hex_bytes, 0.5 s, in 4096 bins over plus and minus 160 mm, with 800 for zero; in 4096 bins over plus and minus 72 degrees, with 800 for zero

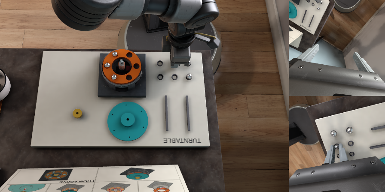R 116 778 420, 0 100 0, 2 0 -100, 14. L 382 461 305, 0 100 0, 92 0 38, 110. Camera 1564, 3 93 37, 100 -3 0

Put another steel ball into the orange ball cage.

761854637800800800FF6800800800800800800000
